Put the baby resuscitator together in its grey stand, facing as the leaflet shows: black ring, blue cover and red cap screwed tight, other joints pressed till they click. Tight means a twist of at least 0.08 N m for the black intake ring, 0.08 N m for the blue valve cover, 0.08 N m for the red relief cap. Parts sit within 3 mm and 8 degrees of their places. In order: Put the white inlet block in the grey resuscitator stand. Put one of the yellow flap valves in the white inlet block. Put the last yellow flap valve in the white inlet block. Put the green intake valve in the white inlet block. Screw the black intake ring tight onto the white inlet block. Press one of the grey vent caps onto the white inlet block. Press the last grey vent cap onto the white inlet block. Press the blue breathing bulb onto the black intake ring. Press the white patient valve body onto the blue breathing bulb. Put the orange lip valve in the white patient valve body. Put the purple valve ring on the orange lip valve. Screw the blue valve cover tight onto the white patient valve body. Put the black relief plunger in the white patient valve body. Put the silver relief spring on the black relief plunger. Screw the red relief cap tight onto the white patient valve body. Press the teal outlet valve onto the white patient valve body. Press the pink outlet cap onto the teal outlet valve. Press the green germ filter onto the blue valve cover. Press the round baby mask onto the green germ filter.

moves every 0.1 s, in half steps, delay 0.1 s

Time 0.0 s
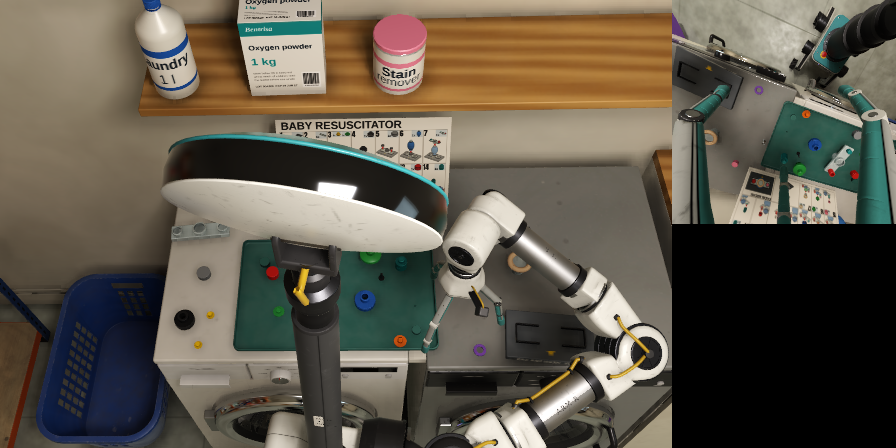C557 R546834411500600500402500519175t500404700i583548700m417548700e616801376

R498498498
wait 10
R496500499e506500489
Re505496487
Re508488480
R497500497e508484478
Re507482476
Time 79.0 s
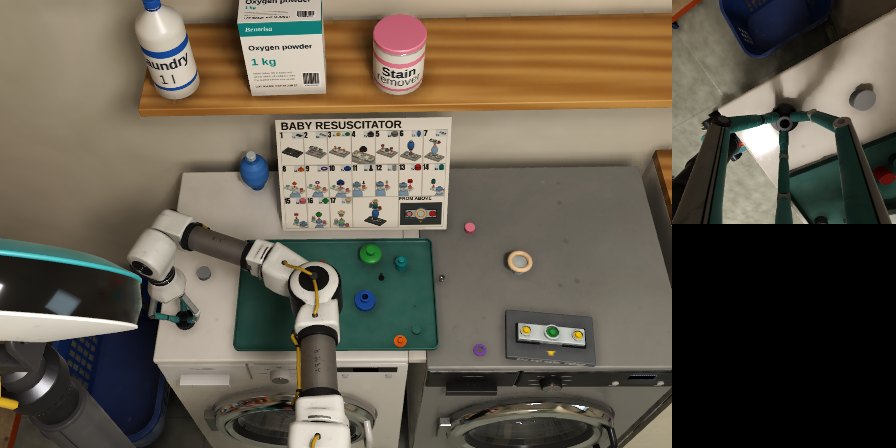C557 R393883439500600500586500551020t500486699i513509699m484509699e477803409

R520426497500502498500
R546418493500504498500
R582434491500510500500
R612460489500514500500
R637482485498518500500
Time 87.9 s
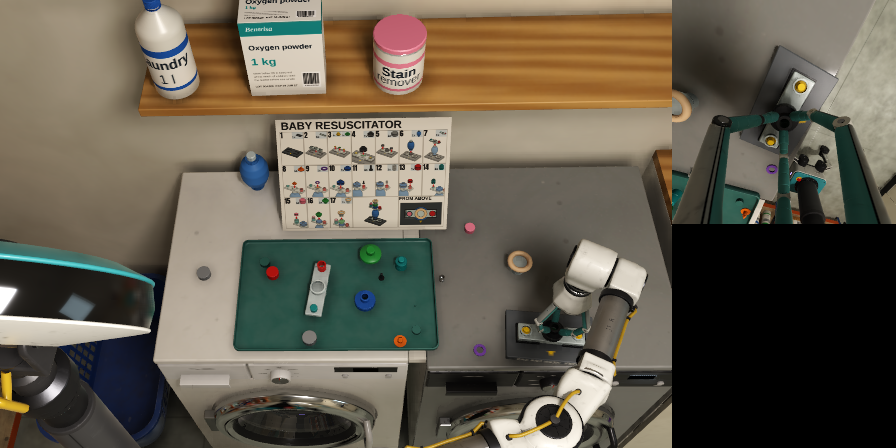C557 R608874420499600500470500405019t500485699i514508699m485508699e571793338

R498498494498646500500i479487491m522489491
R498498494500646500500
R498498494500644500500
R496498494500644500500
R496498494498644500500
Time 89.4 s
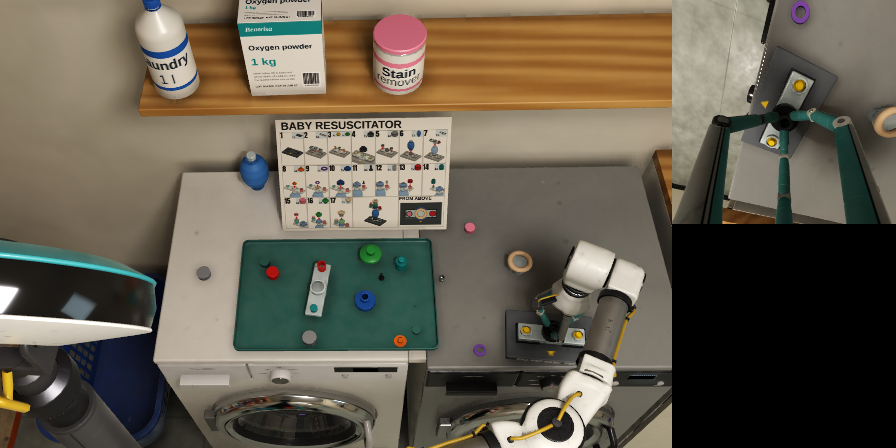C557 R608874419500600500525500597019t500485699i514508699m485509699e571794337

hold
Rt500511497i483491494m516491494
Rt500504499i494497498m505497498
Rt500499500i501500500m499500500
Rt500499500i501500500m499501500
Rt500498500i501500500m499501500
Rt500498500i502501500m499501500
Rt500494500i505503500m496503500
Rt500493500i506503500m495503500
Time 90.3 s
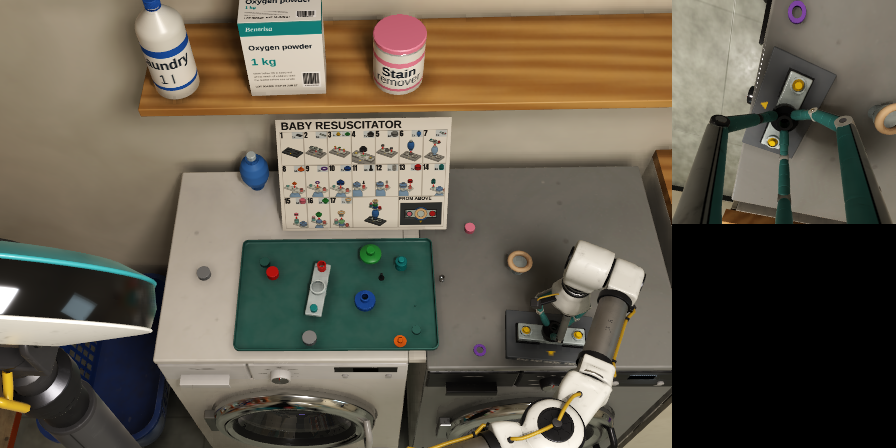C557 R608874419500600500526500597026t500482699i517510700m482511699e571794337

Ri504502500m497501500
hold
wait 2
R498496496500492500500
R498496496500450500500
R498498498500402500500
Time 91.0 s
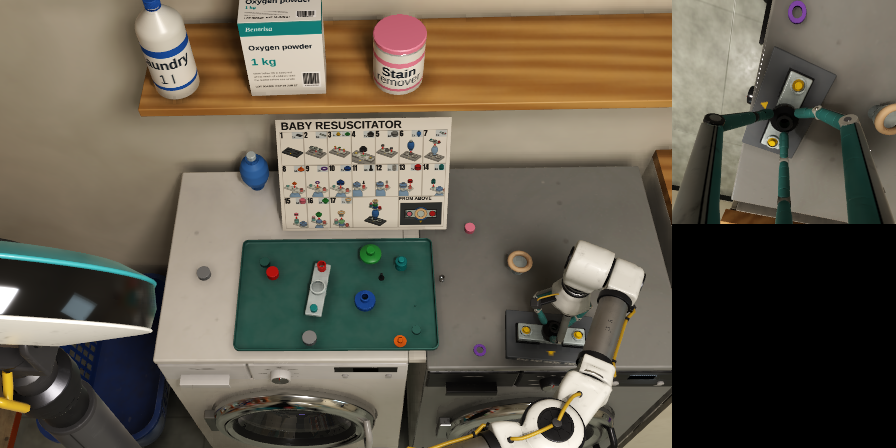C557 R608874419500600500525500597037t500475699i522512700m478513699e571794337

R498498498500370500500
R496498498500358500500
R496496496500356500500
R496496496502354500500e501498510
R498496498502356500500
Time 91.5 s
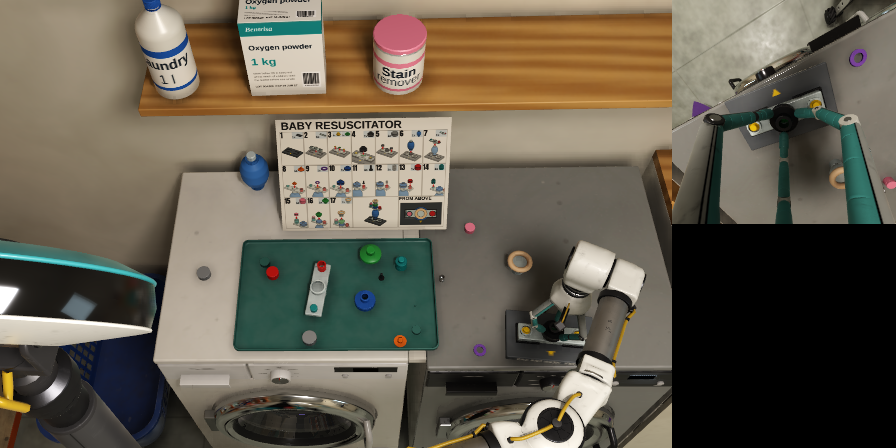C557 R608874419500600500439500579037t500475699i522512700m478512699e571794337

R498496498502356500500
R498496498500356500500
R498496498500354500500
R498496498500354500500
R498498498502354500500
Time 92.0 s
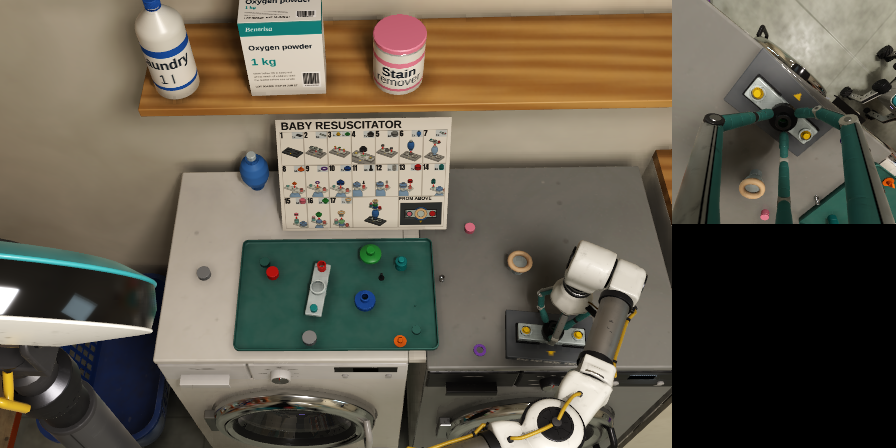C557 R608874419499600500402499480037t500475699i522512700m478512699e571794337

R496496498502356500500
R496496498502356498500
R498496496500356498500
R498498496500354500500e497496512
R498496498500354500500
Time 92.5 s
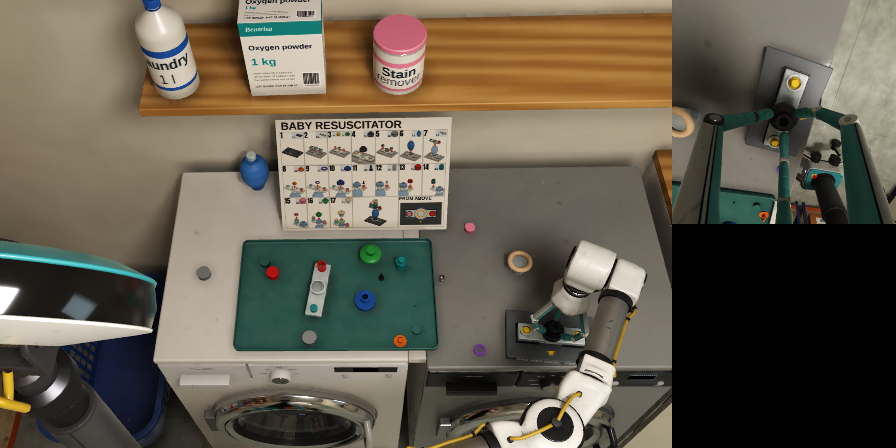C557 R608874419500600500475500403037t500475699i522512700m478512699e571794337

R498496500502354500500
R496496498502356500500
R496496496500356500500
R498496498500356500500
R498496498500354500500
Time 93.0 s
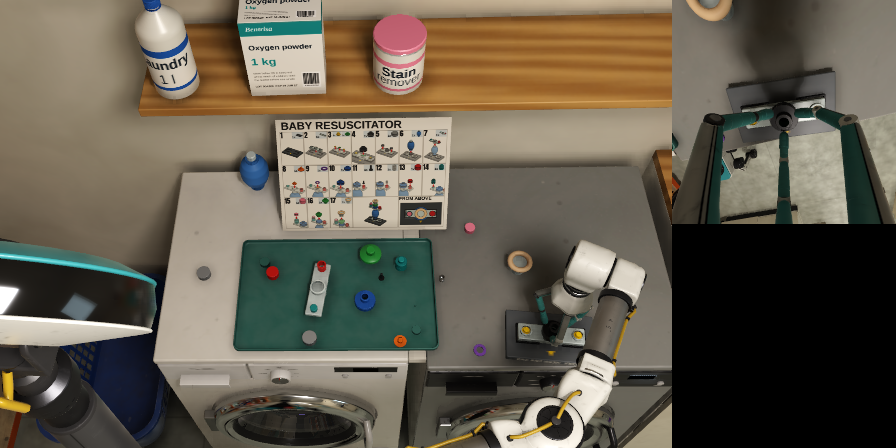C557 R608874419500600500577500436037t500475699i522512700m478512699e571793337

R498498498500354500500
R498496496500354500500t500502500i497499499m502499500
R496496498500356500500t500504500i495497499m504498500
R496496498500364500500t500504500i495498500
R496498498500404500500t500504500i497498500m504498500
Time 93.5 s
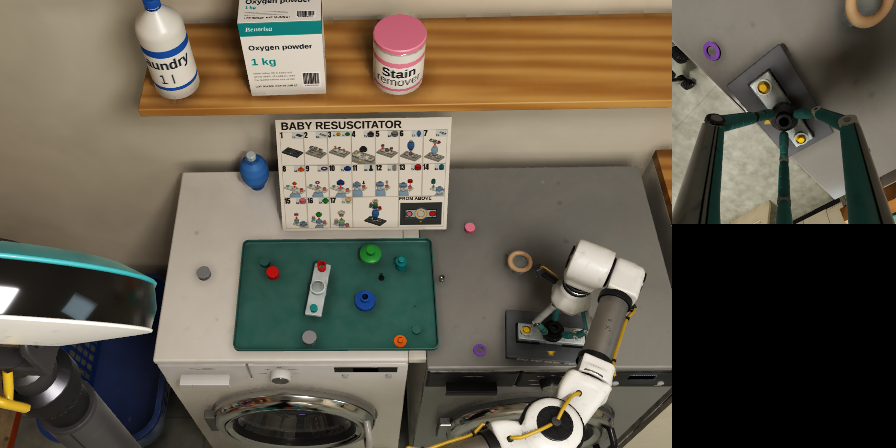C557 R608874419500600500591500541032t500477699i519511699m480511699e571794337

R498496498500460500500t500504500i497498500m504498500
R498496496500536500500t500504500i496498500m504498500
R498496498500594500500t500504500i496498500m503498500
R496496498500630500500t500501500i499500500m500499500e497498510
R498496498500642500500t500506498i491496497m507495497
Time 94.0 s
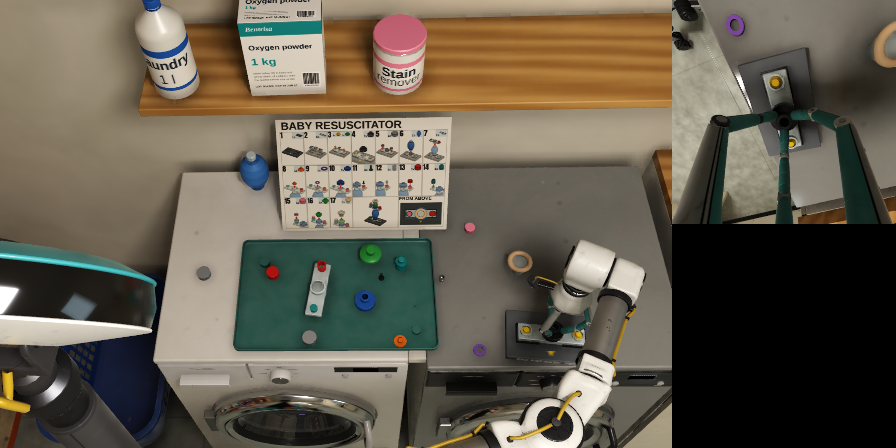C557 R608874419500600499583500555023t500482700i516509700m485509699e571794337

R498496498500644500500t500512496i484491494m515491494
R498498498500646500500t500517494i478488491m521488492
R498496496500646500500i480489491m520488492
R498496496500646498500
R498496496500644498500i480489492
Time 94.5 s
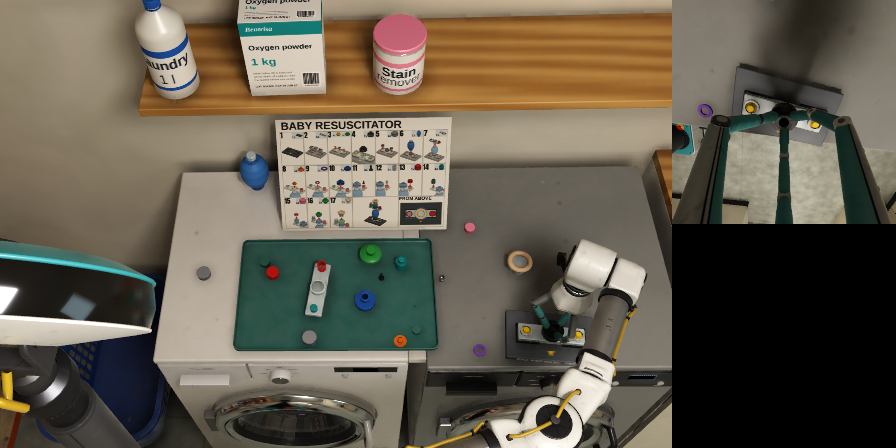C557 R608874420499600499587500450019t500484699i514508699m486508699e571794338

R498496496500644500500
R498496496500646500500
R498496498500646500500e496498506
R498496498500646500500
R498496498500644500500
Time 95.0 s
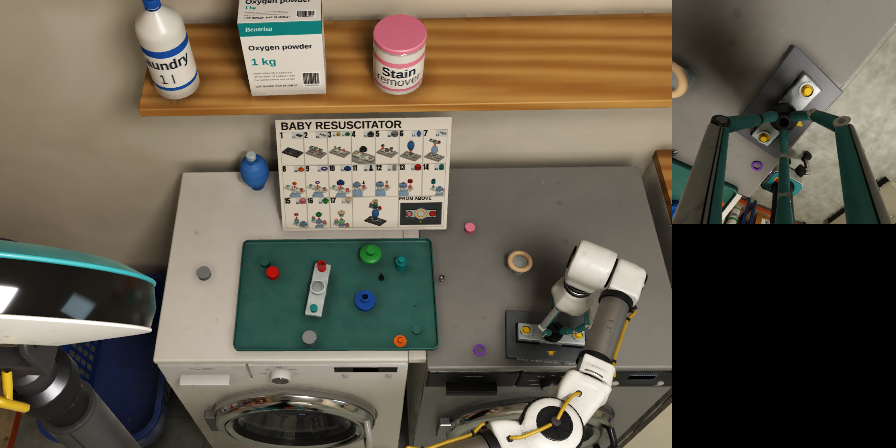C557 R608874420499600500493500400019t500484699i514508699m486508699e571794338

R498496496500644500500
R498496496498646500500
R498496496498646500500
R496496496498646500500
R496496496500644500500
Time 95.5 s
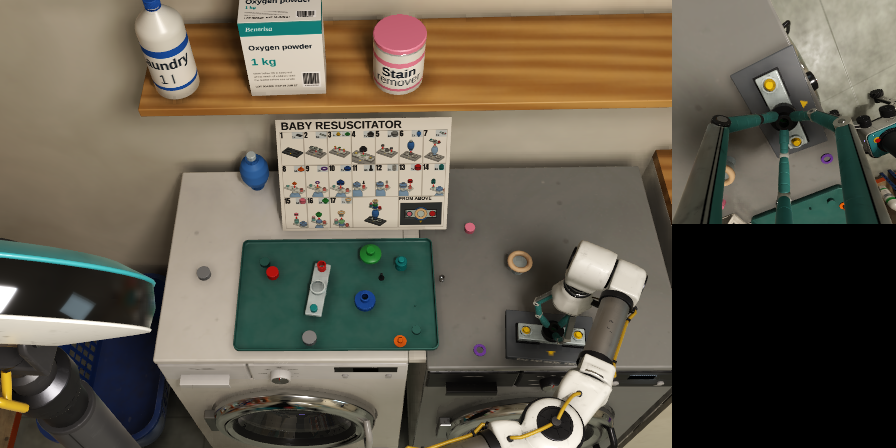C557 R608874420499600500407499463019t500484699i514508699m486508699e571794337

R498496496500644500500
R498496498500646500500
R498496498498646500500e497494514
R496496498498646500500
R498494498500646500500
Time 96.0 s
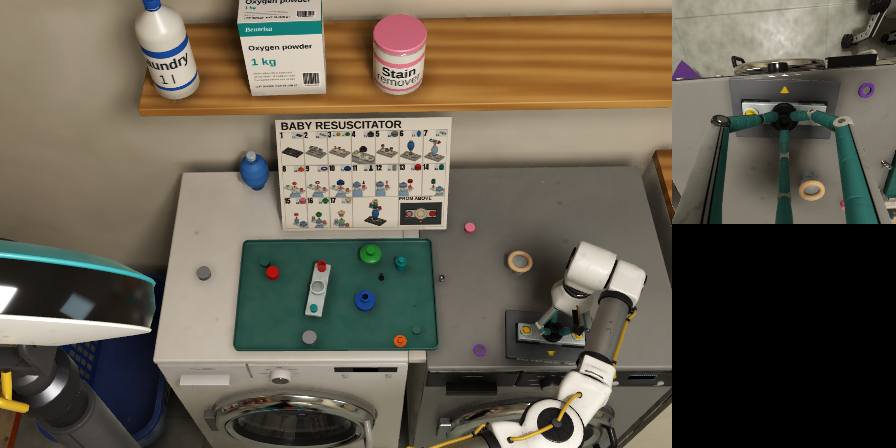C557 R608874420500600500426500567019t500484699i514508699m486509699e571794337

R496496498500646500500
R496496496500636500500
R496496496500594500500
R498494498500548500500
Rt500512496i483490493m517490493
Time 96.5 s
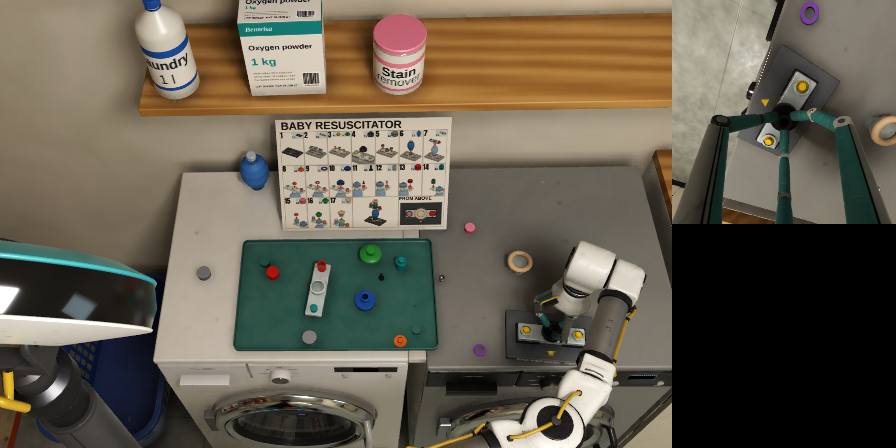C557 R608875420500600500520500598019t500484699i514508699m486509699e571793337

Rt500509497i486491495m513492495
hold
Rt500510497i486492495
R496496496
Rt500505499i493496498m507496498
Rt500499500i500499500m501500500
Ri501500500m499500500
Rt500498500i501501500m499501500
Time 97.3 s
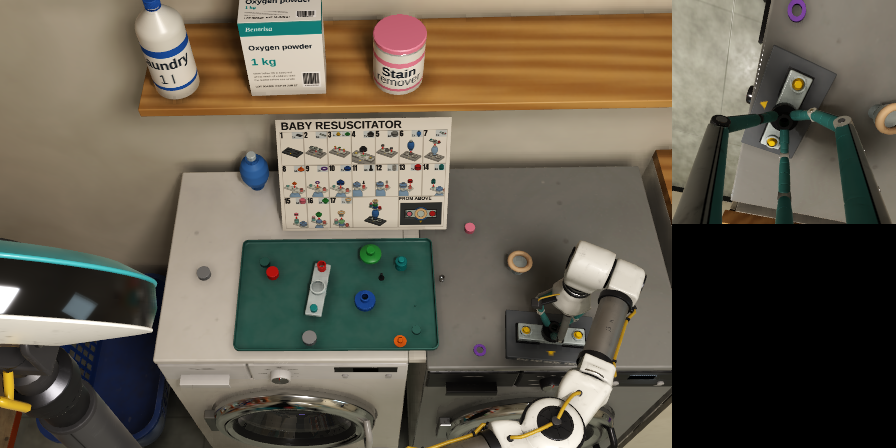C557 R608874420500600500526500597022t500482699i516509700m486509699e571793337

Rt500498500i502501500m498501500
Rt500497500i502501500
Rt500495500i505503500m495502500
Rt500495500m495502500
hold
Rm498501500
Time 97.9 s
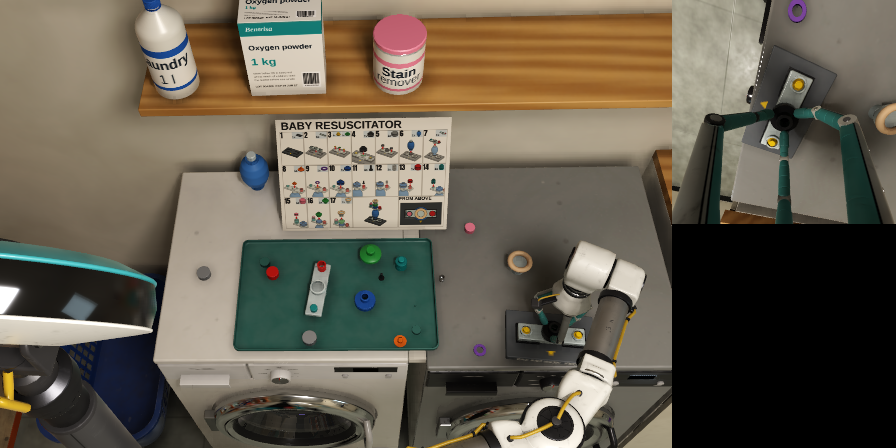C557 R608874419500600500526500597036t500475699i522512700m480512699e571793337

hold
hold
R498496498500474500500
R498496498500426500500
R498496498500384500500
R496496498500362500500
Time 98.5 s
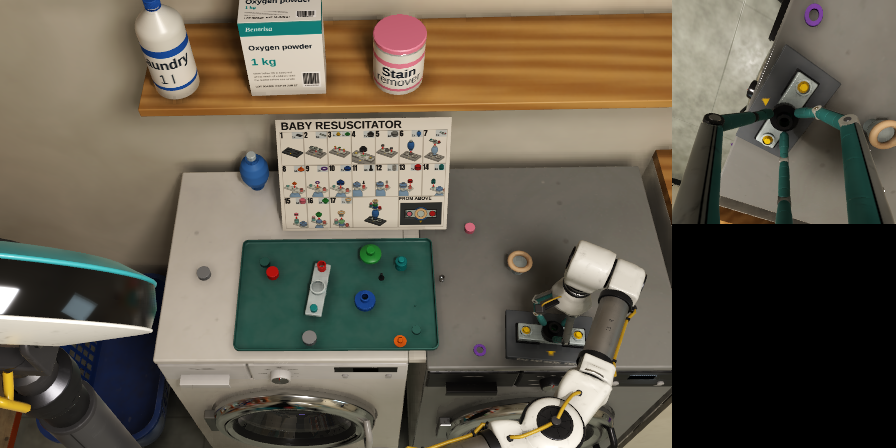C557 R608874420500600500500500600037t500475699i522512700m478513700e571793337

R496496498502356500500
R496496496502356500500
R498496496502356500500
R498496496500356498500
R498496498500354498500
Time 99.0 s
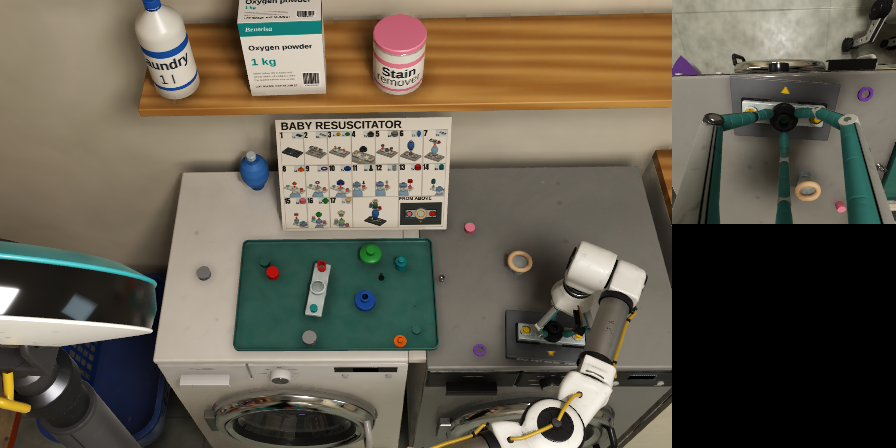C557 R608874419499600501411499545037t500475699i522512700m478513700e571794337

R496496498500354498500
R498498498500354500500e495498508
R498498498500356500500
R498496498500356500500
R496496498502356500500
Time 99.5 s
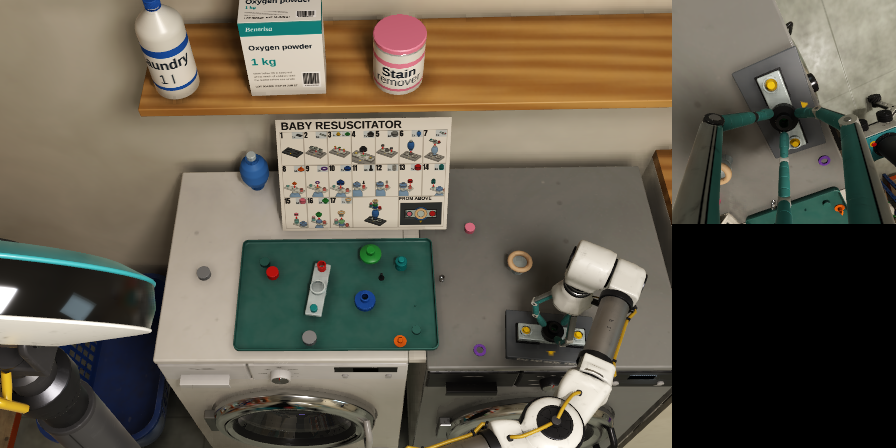C557 R608874420500600500420500440037t500475699i522512700m478513700e571794338

R496496498502354500500
R496496496500354500500
R496496496500356500500
R496496498500356500500
R498496498502356500500
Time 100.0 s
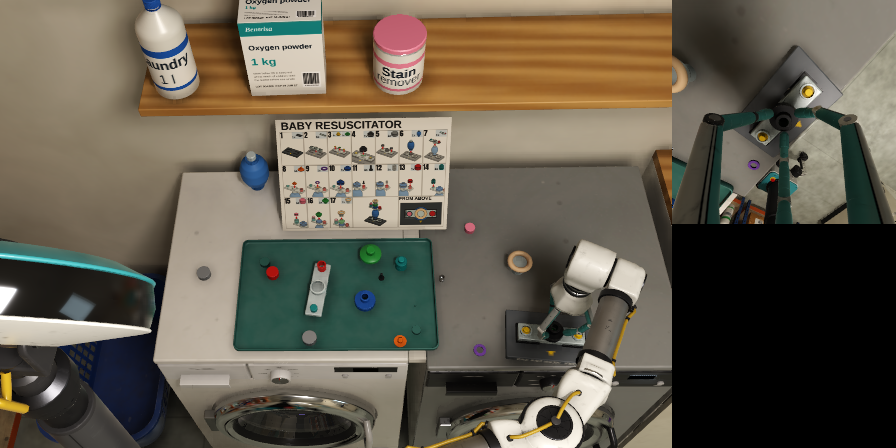C557 R608874419500600499520499402037t500475699i522512700m478513700e571794338

R498496498502354500500
R498496496500356500500
R496496498500356500500e497498508
R496496498500356500500
R498496498500354500500
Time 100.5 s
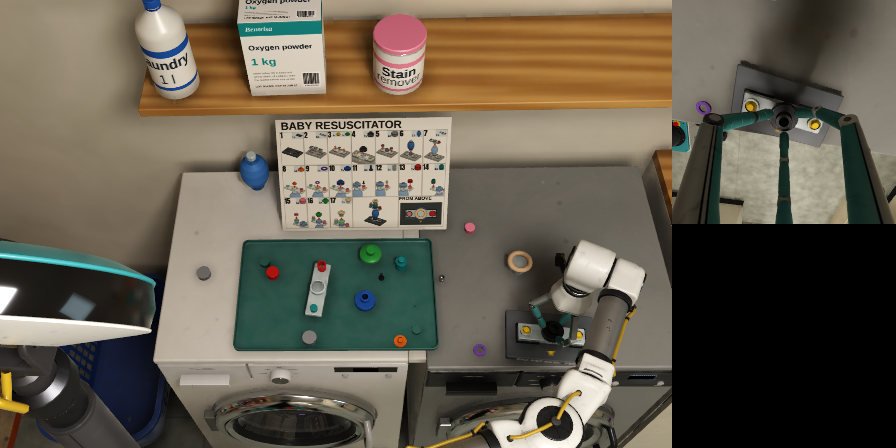C557 R608874420500600499597500474037t500475699i522512700m478513700e571794338

R498496496500354500500t500504501i495497500m504497500
R498498496500356500500
R496498496500382500500t500505500i495497500m504497500
R496496498500430500500t500506500i494497500m504498500
R496496498500498500500t500506500m504498500
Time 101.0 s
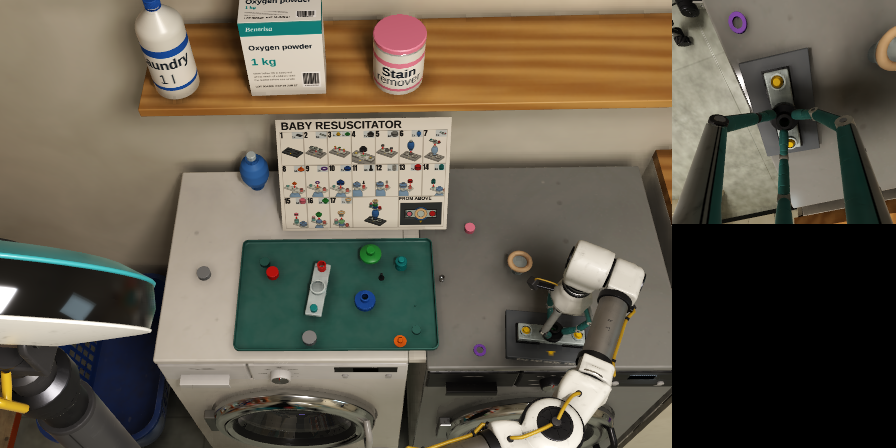C557 R608874419501600500572500570027t500480700i517509700m483510700e571794337

R498496498500568500500t500506500i499500499m504498500
R498496498500616500500t500503499i497498498m501499499
R498498498500638500500t500508497i488493496m508494497
R498498498500644500500t500514495i481490493m515491494
R498496498500644500500t500519493i476487490m521488491e496498506
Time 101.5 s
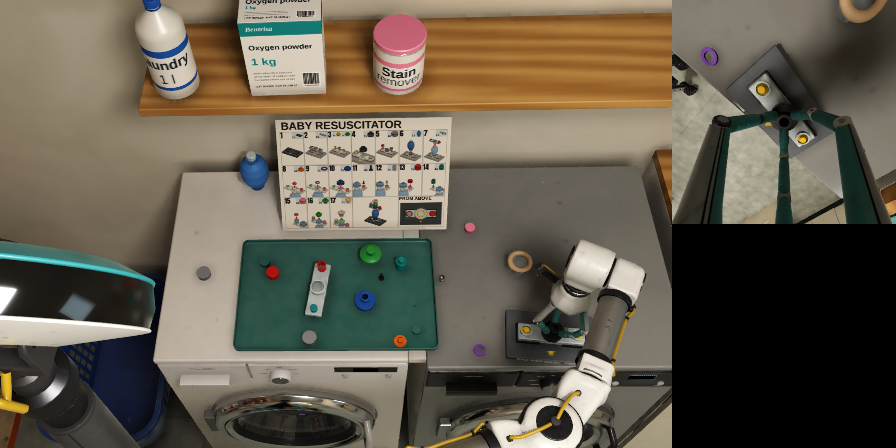C557 R608874420500600499599500514021t500483700i515508700m485508699e571794338

R498496496500644500500i477487491
R498496496500644498500
R498496496500646498500t500517494
R498496496500646500500
R498496496500646500500
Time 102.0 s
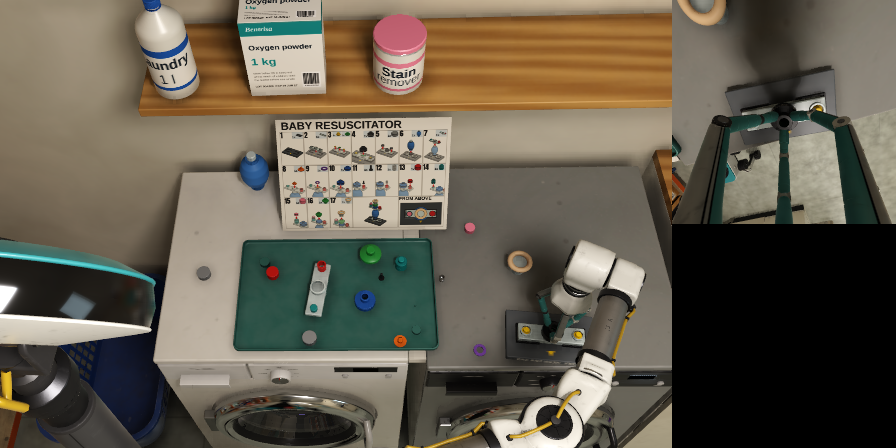C557 R608875420500600500556500417019t500484699i514508700m486508699e571794338

R498496496500644500500
R498496496500644500500
R498496496500644500500
R498496496500646500500
R496496496498646500500e497496508
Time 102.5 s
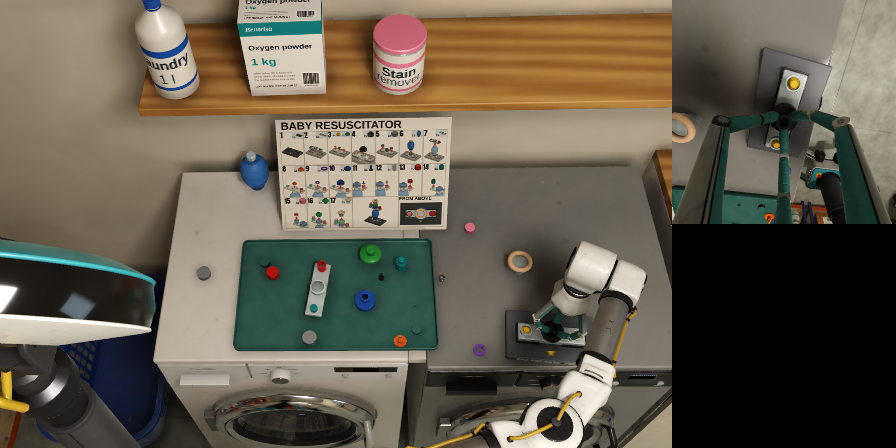C557 R608875420500600500450500413019t500484699i514508700m486508699e571794337

R496494496498646500500
R498494498500644500500
R496496498500644500500
R496496496500644500500
R496496496500646500500
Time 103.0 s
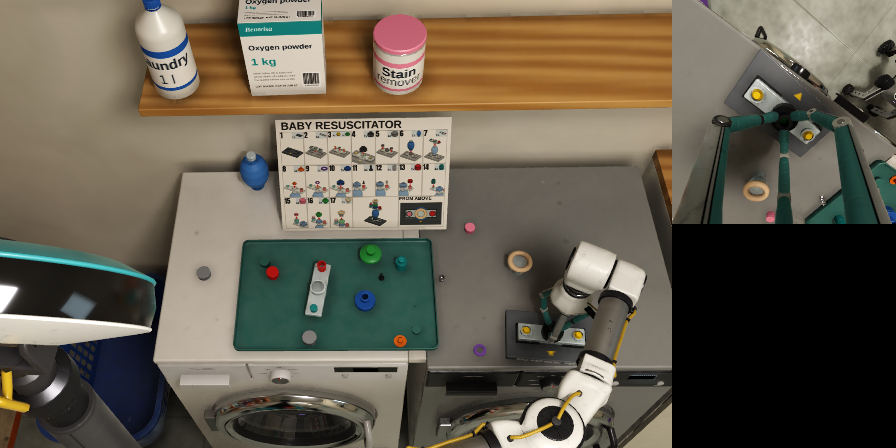C557 R608875420500600500400500507019t500484699i514508700m486508699e571794337

R496494498500646500500
R498494498500646500500
R498496498500644500500
R496496498500644500500
R496494498500644500500
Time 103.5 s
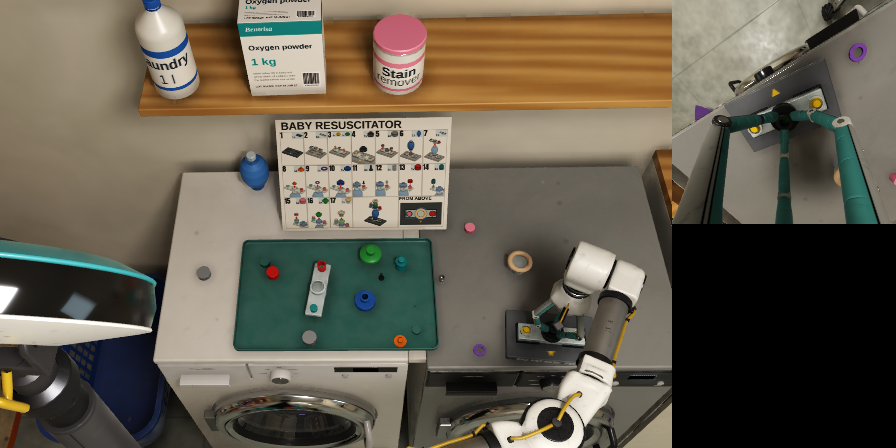C557 R608875419500600500462500593019t500484699i514508700m486509699e571794337

R498494498500618500500
R498494498500572500500
Rt500514495i481489492m517489493
Rt500516494i479488491m518488492
Rt500517494i477487491m520487492
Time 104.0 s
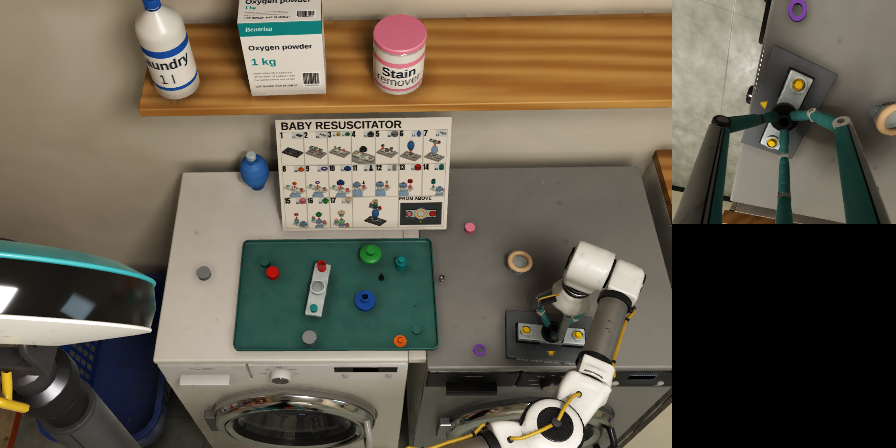C557 R608875420500600500526500597019t500484699i515508700m486508699e571794337

hold
Rt500509497i488494496m510494496
Rt500499500i500499500m500501500
Ri501500500m499501500
Rt500499500i501501500m499501500
Rt500499500i501501500m498501500
Rt500498500i502501500m498501500
Rt500493500i506504499m494503500
Rt500494500i505503499
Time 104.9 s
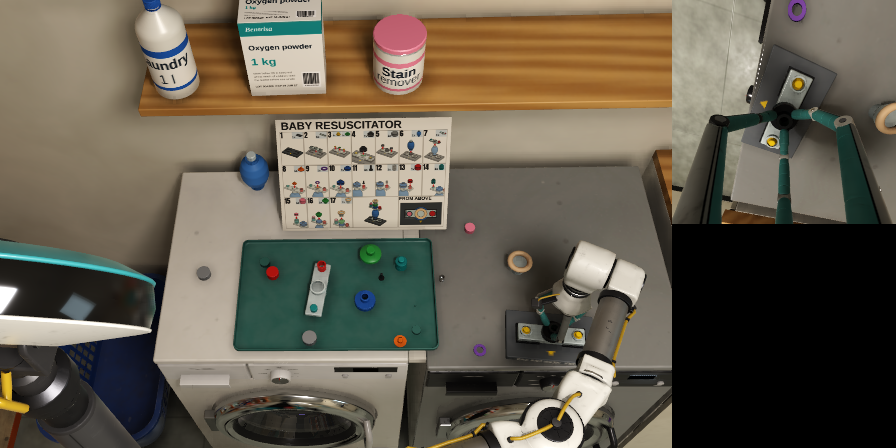C557 R608874420500600500526500597027t500480699i518510700m483510699e571794337

hold
hold
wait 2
R496498496500474500500e499496510
R496498496500428500500
R498496498500388500500
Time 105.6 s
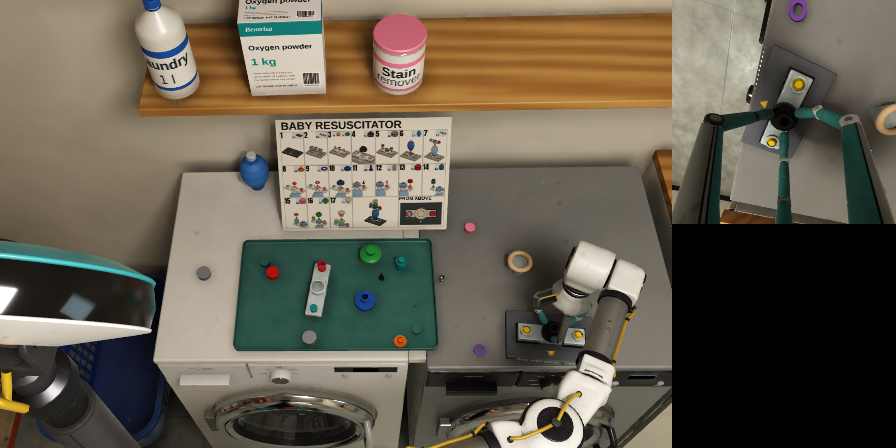C557 R608875419500600500522500597038t500475699i522513700m478513699e571794337

R498496498500366500500
R498496498500360500500
R496496498502360500500
R496496498502360500500
R496496496502360500500
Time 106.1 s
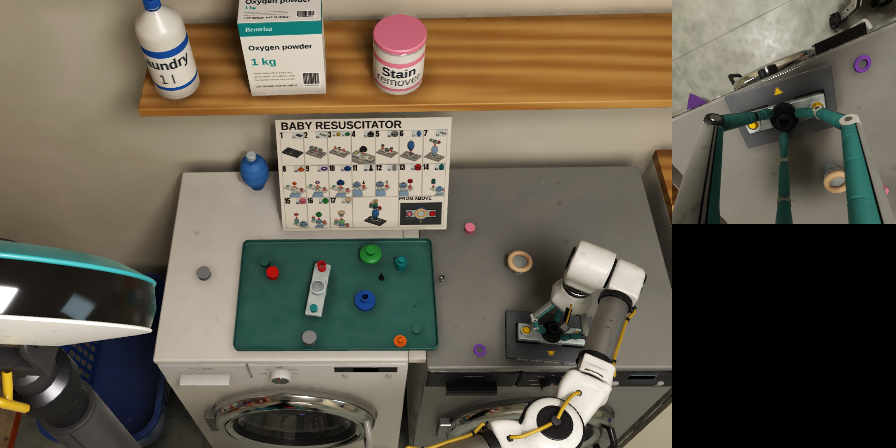C557 R608875420500600500433500574038t500475699i522513700m478513699e571794337

R498496496500358500500
R498498496500358498500
R498496498500358498500
R496496498502360500500
R496496498500360500500t500505500i495498500m504498500e497498510
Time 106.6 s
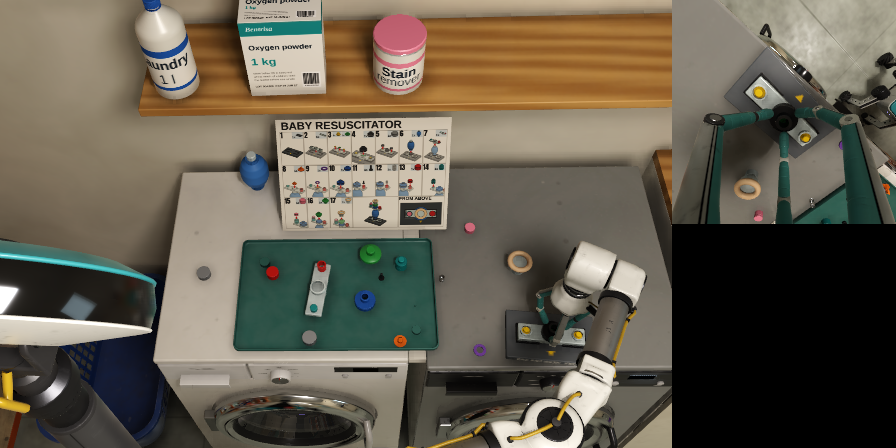C557 R608875419500600500403500474038t500475699i522513700m478513699e571794337

R496498498500360500500
R498496498500384500500t500505500i496498500m504498500
R498496498502430500500t500505500i496497500m504498500
R498496496502498500500t500505500i496497500m504498500
R496496496500564500500t500501500i496497500m504498500
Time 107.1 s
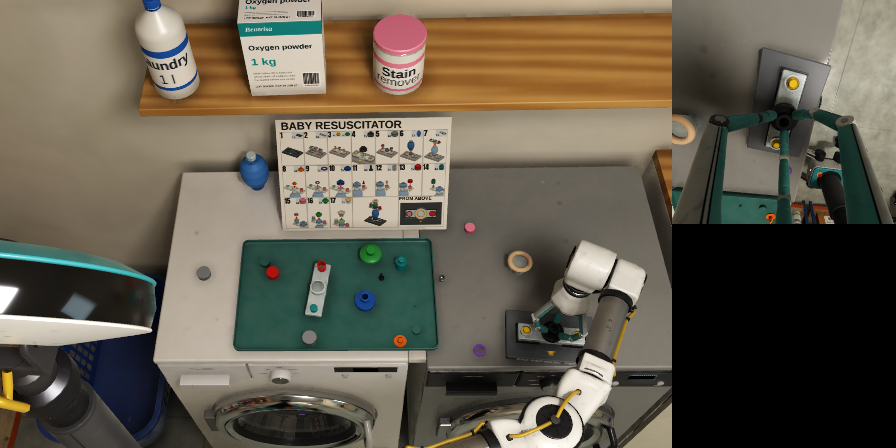C557 R608875420499600500462500407025t500481700i517510699m483510699e571794338

R496496496500610500500t500502500i499500500m501499500
R496496498500630500500t500508497i491496497m508494497
R498496498500636500500t500515495i483492494m515489494
R498496496500636500500t500518494i478489491m519487492
R498496496498638500500m519487492
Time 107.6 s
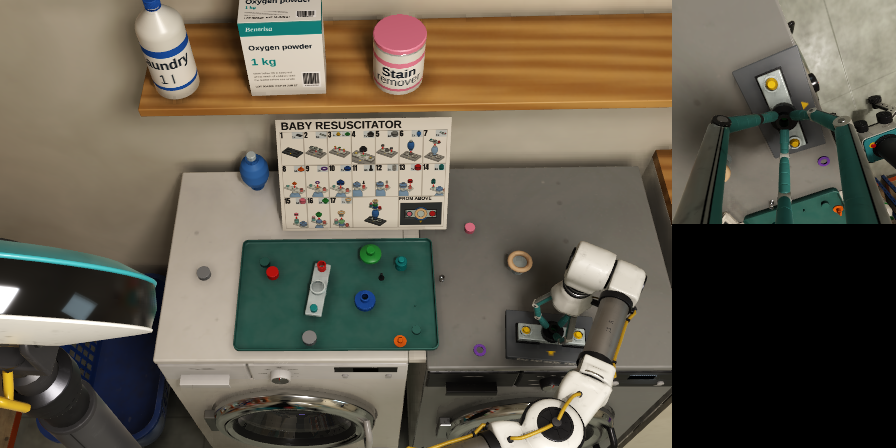C557 R608875420500600501410500456020t500484699i515508700m486509699e571794337

R496496496498638500500t500516494
R496496498500628500500e499498514
R496496498500612500500
R496496498500596500500
R496496496500582500500t500515495i478491491m517485492
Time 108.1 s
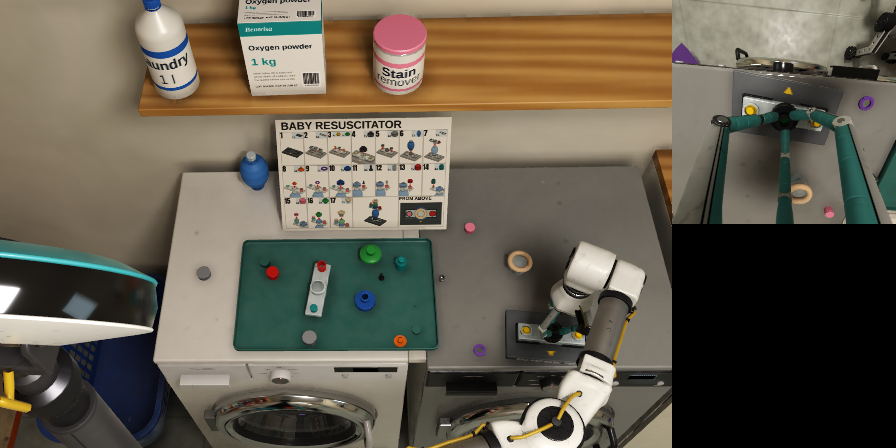C557 R608875420500600500415500552019t500485699i515507699m487510699e571794337

R496496496500570500500i477493491m515484492
R496496496500558500500i476494491m514483492
R496496496500542500500i475495491m513481493
Ri475497491m512479492
hold
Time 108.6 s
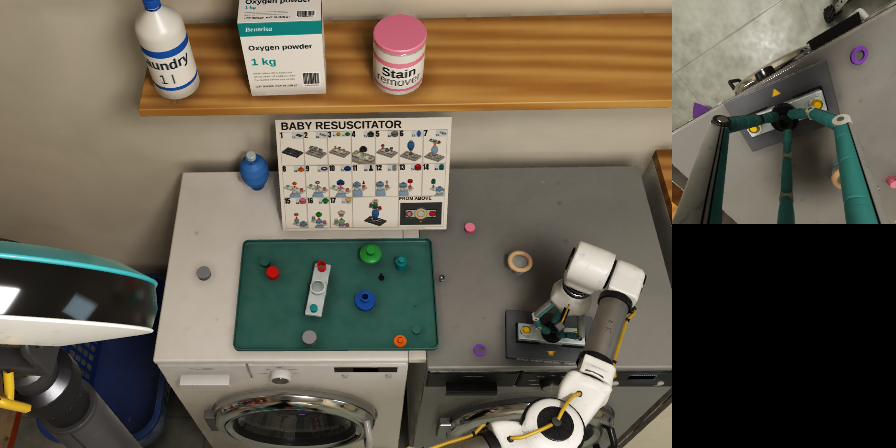C557 R608875419500600500452500588019t500485699i516504699m489513699e571794337

Ri475500492m511477492
Rm511476492
Ri474501492m511475492
R498494498500502500500t500508498i488499497m507490497
Rt500501500i500499500m501500500
Rt500499500i501500500m499500500
Rt500498500i501501500m498500500
Rt500498500i500502500m497500500
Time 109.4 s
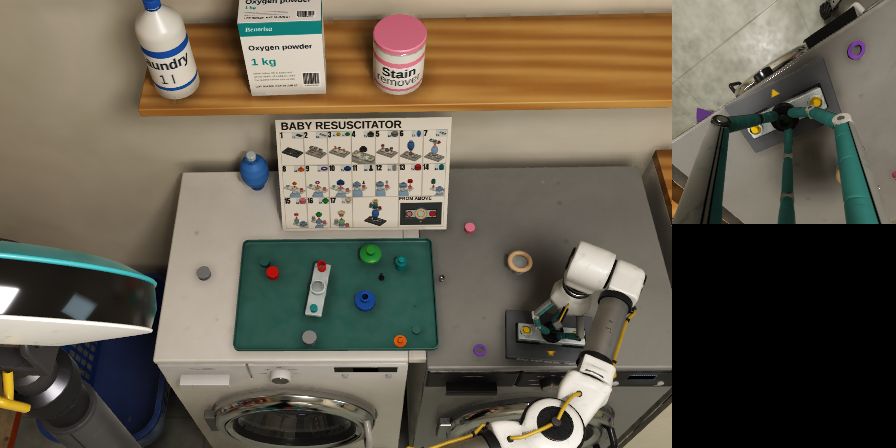C557 R608875419500600500455500589024t500482699i518503699m488515699e571794337

Rt500498500i501502500m497500500
Rt500494500i505507500m493501500
Rt500494500i505507500m493500500
Rt500495500i503506500m494499500
hold
Rm498499500
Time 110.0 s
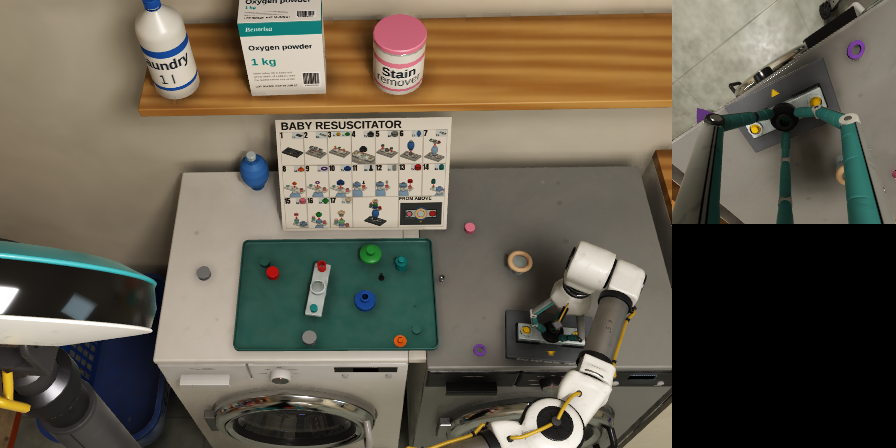C557 R608875419500600500455500589037t500475699i523512699m479514699e571794337

hold
hold
R496476496
R494454496500498500500t500499500i500501500
R476430498500488500500
R452422499500476500500
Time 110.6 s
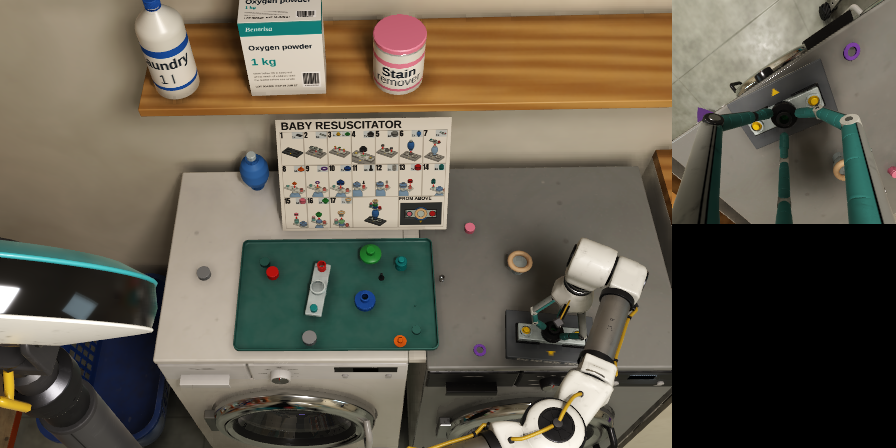C557 R608870419500600500455500589039t500474699i523513699m477513699e571793337

R418442499500458500500
R390470501500442500500
R368494500500430500500
R356502503498422500500
R348506502498420500500
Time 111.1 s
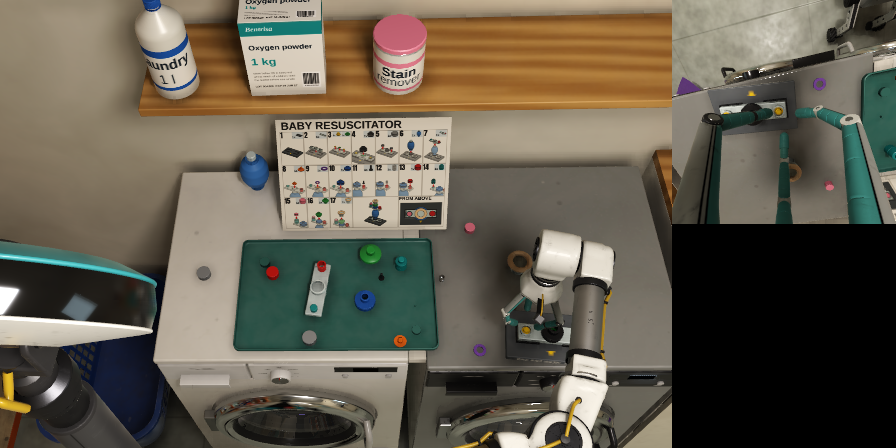C557 R587862420501600501424500565040t500473699i523513699m477513699e572791331

R346508502498418502500
R346508502500418502500e497500518
R346508502500418502500e494500528
R346508502500418502500e492496537
R346508502498418502500e489502545
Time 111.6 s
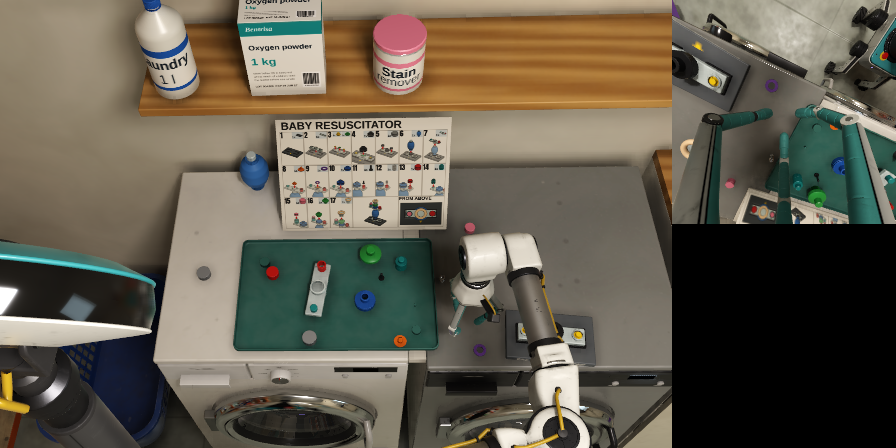C557 R553864421501600500400501507040t500473699i523513699m477513699e572791333

R348508502498418502500
R348508502498420502500
R348508502500420502500
R348506504500420502500
R348508502500418500500
